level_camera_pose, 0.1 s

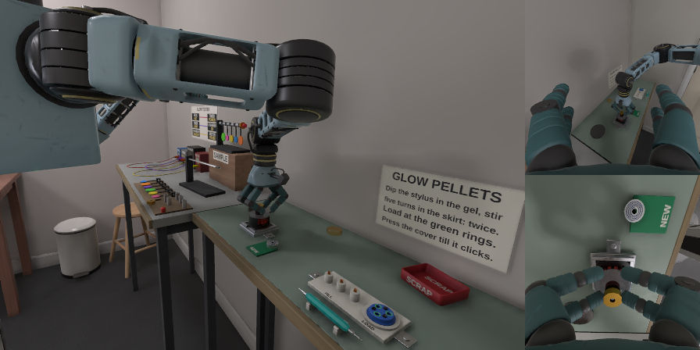R 8 263 685, -1 100 1, -82 0 -58, 18, tips 19 -17 109, 19 17 109, -19 18 110, -19 -18 110. L -223 -64 863, 88 13 -45, -46 4 -89, 112, tips 19 66 131, 19 -66 131, -19 -66 131, -19 66 131. Base. Camera 316, 0 22 97, 100 -2 0
R502566421499600501418500442018t500500500i500500500m500500500r500500500 L444484466588513455454504411112t500500500i500500500m500500500r500500500 B500500500

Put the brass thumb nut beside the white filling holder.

R504566424500600500463500407018i500500501m500497499r500503499
